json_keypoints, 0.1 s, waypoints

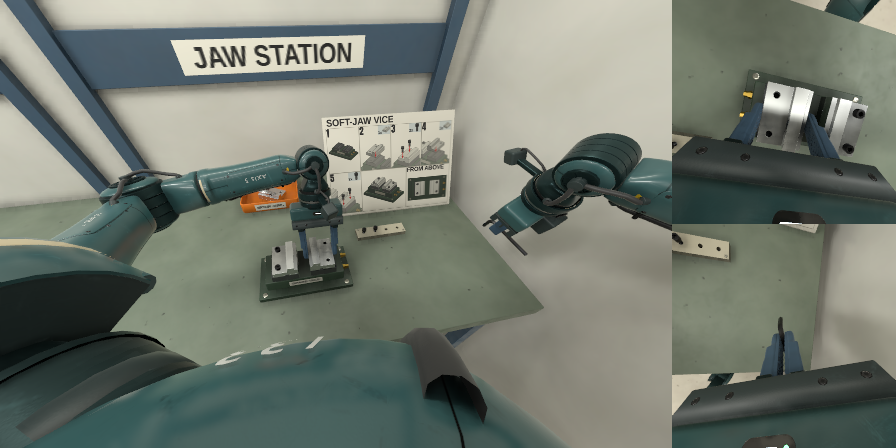R 530 -185 175, 37 3 -93, 71 -65 26, 5. L 400 178 89, -30 -17 -94, -52 86 1, 58. Base. Head 20 46. Camera 105 28 521, 65 24 -72, 35 -94 0
{"right": {"points": [485.0, -188.6, 285.8, 521.1, -176.6, 171.3, 538.8, -192.7, 177.9]}, "left": {"points": [436.6, 197.5, 201.4, 380.5, 210.8, 89.2, 420.5, 144.2, 88.2]}, "base": [0.0, 0.0, 0.000], "head": [0.353, 0.803]}

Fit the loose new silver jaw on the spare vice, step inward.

{"right": {"points": [484.6, -189.0, 286.3, 522.2, -177.9, 172.5, 536.4, -191.0, 177.6]}, "left": {"points": [435.9, 198.6, 200.7, 383.1, 206.8, 88.1, 418.6, 149.1, 87.6]}, "base": [-0.1, 0.1, 0.000], "head": [0.348, 0.799]}
